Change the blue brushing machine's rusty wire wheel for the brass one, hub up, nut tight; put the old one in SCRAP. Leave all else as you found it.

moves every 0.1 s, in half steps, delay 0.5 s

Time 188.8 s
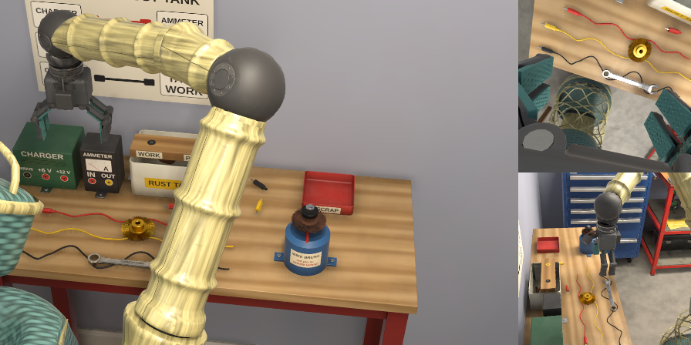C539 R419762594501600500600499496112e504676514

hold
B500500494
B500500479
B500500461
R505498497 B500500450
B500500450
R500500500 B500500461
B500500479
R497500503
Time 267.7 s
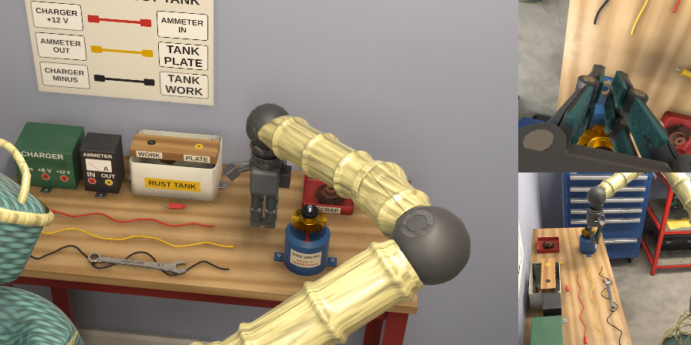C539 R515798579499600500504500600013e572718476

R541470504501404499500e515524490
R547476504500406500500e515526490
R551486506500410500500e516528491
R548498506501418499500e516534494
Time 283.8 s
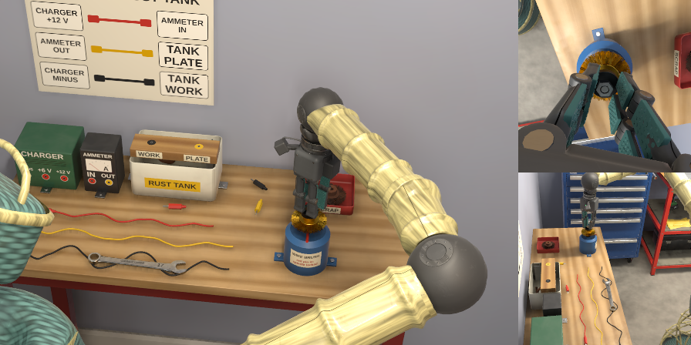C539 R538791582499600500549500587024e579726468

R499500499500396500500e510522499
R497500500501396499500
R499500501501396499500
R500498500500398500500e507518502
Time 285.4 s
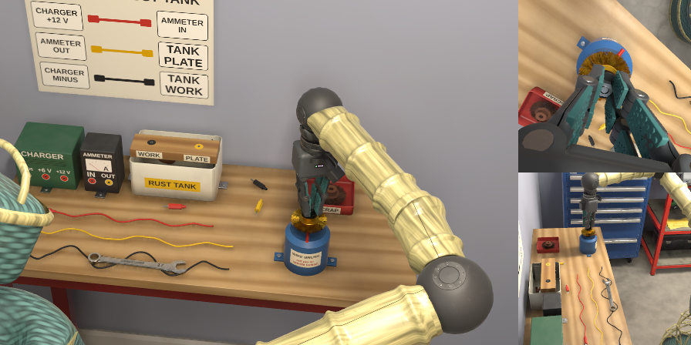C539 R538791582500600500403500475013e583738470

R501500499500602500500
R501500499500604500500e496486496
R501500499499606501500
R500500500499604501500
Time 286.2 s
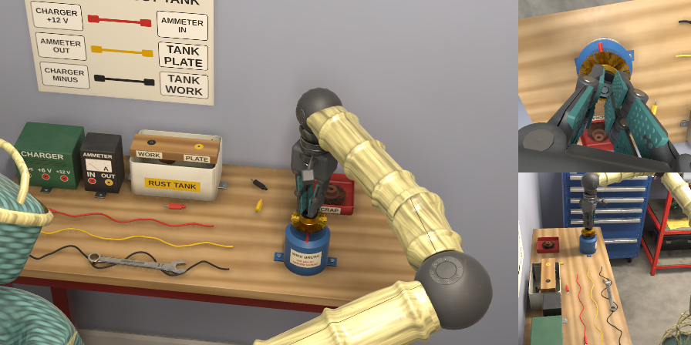C539 R538792582500600500419500559013e582735469

R500500500499604501500
R500500500499604501500e490478498
R500500500497604500500
R500500500497602500500e489476499
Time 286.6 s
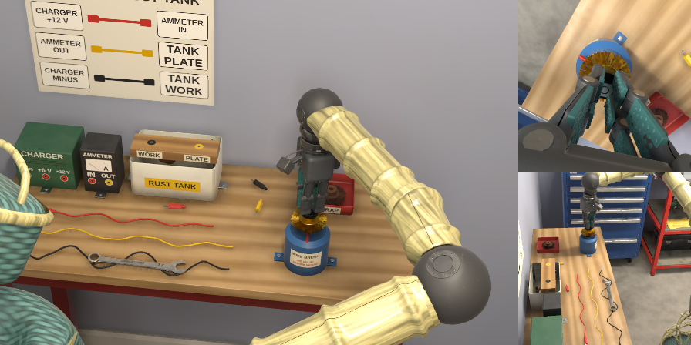C539 R538792582500600500484499599013e581731469

R499500499500602500500
R499500499500604500500e485472498
R500500500499606501500
R500500500499608501500e482468500
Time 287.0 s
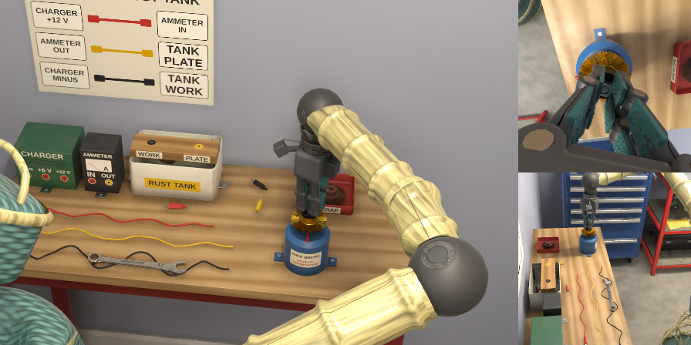C539 R538792582500600500559500581013e579726468

R500500500499608501500
R500500500499608501500e476464500
R500500500499608501500
R500500500499608501500e470458502
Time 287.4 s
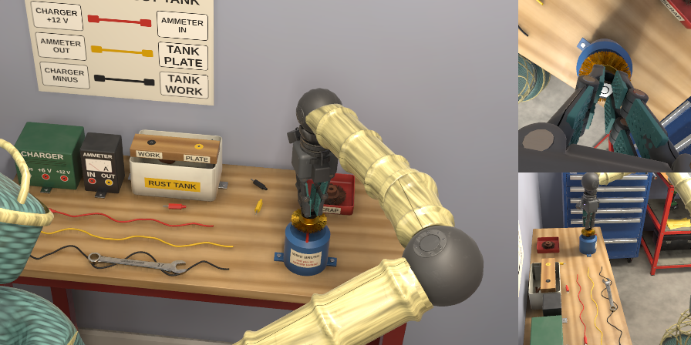C539 R538792582500600501599500516013e576721467

R500500500499608501500e469456504
R499500501499608501500e464454505
R497500500497608500500e458452507
R497500500497610500500
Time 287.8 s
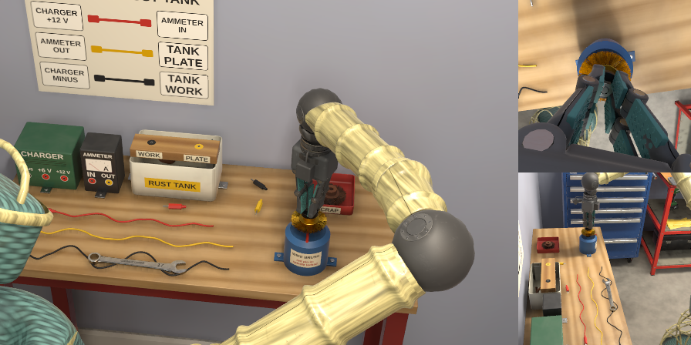C539 R538792582500600501579500439013e571713467

R497500500499614501500e444444509
R497500500500618500500e441444512
R499500501497618500500e434442516
R499500501497618500500e425440521
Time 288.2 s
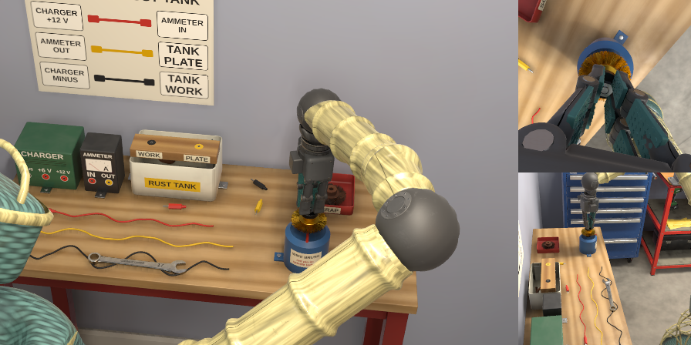C539 R538792582500600500510501401013e564703468

R499500501500596500500
R499498501500550500500
hold
hold
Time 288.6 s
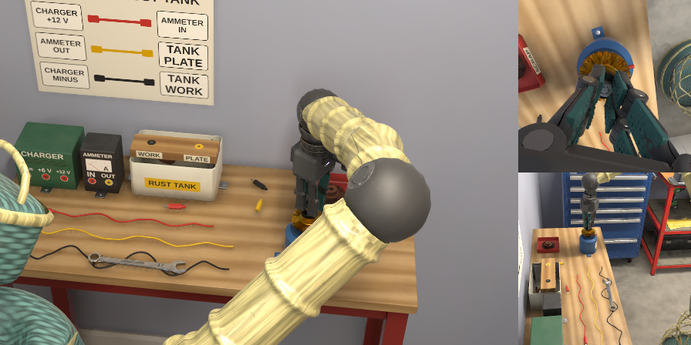C539 R538792582500600501430500428013e553692469

R499498501500498500511
hold
hold
R499500499
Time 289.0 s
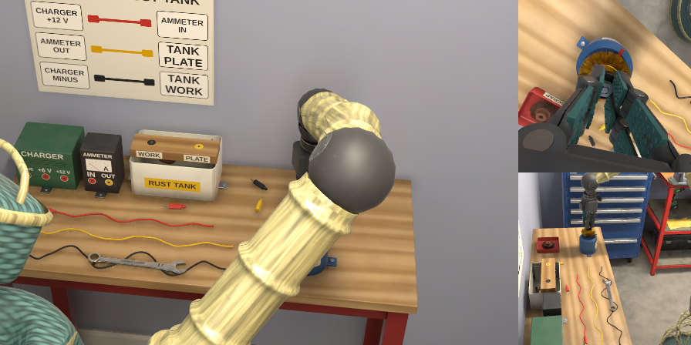C539 R538792582500600500403500476013e540682473

R499500499500494500500
R499500499501454499500e536524489
R500500500501408499500e566548481
R503500500500386500500e575560482
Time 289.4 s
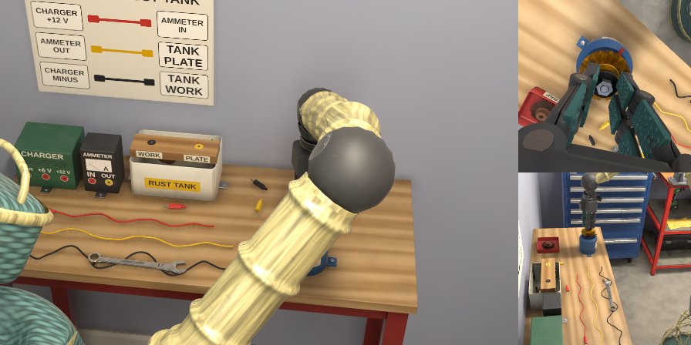C539 R538792582500600500403500476024e540682473

R501500499499382499500e570562486
R497500500501384499500
R497500500500386500500e556556491
R500500500500390500500
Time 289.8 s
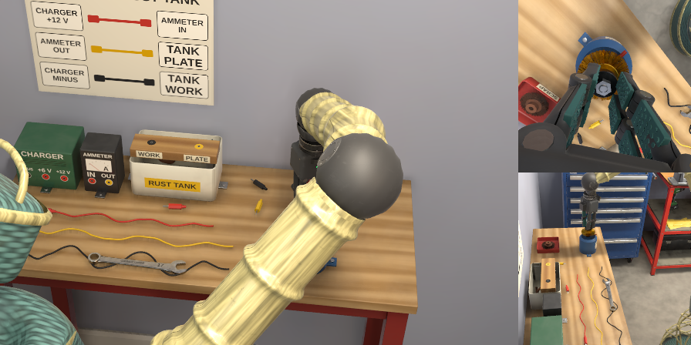C539 R538792582500600500412500453024e543684472

R501502501500392500500e543552494
R499500499501392499500e540552497
R499498499501392499500
R497498500500392500500e530542500
